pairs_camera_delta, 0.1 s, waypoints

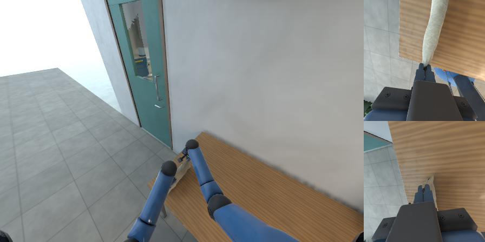R 49 276 890, -5 59 80, 77 53 -35, 5. L -97 386 748, -16 69 71, 75 55 -36, 6. Base. Head 0 38. Camera 901, 0 -79 -61

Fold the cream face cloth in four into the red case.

R: position x=-3 y=-12 z=-3 rotation rx=+1.5 ry=-0.6 rz=+0.8 grip=-3 | L: position x=-5 y=-9 z=-4 rotation rx=+1.0 ry=-0.9 rz=+1.2 grip=-2 | base forward=+0 left=+0 turn_left=+0.0 | head pan=-1.1 tilt=+0.0
